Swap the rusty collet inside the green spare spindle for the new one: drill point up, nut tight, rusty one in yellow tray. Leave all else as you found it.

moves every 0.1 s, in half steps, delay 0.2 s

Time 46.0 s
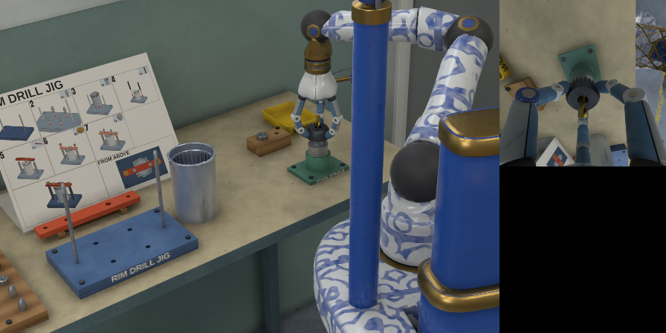C530 R528719671500600500502500400044t500470646i526515646m474516647e603657640

R500490502500394500500e502528511
R500490502500410500500e498522510
R500490502500446500500e497510506
hold
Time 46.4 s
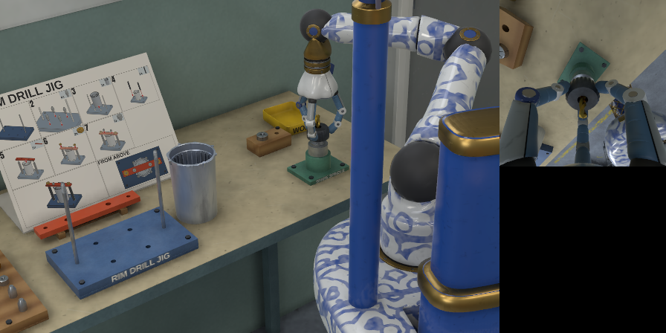C530 R528719672500600499575500433044t500470646i525515646m473516647e604664643

hold
hold
R500476498
R500450498
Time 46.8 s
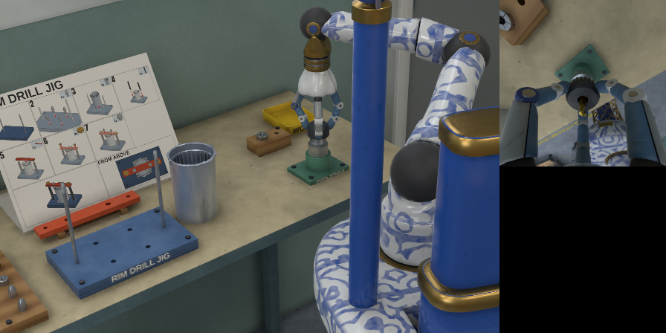C530 R528718672500600500584500445044t500470646i526515646m474516647e603664643

R498428498
R496418497502504502500e488464490
R489432492511528508500e505466481
R483456483522552516500e521464469
